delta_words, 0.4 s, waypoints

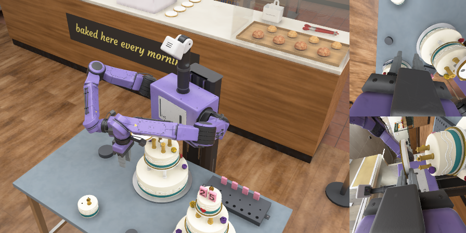R -189 1140 1345, 98 0 -19, 0 100 0, 10. L -209 1147 1139, 0 100 0, 42 0 91, 32. Base. Camera 2202, 0 62 79, 100 -1 0

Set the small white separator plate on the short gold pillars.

R right 85 down 10 away 10 ccw 7 close 10 L right 0 tipaway 0 B500500500
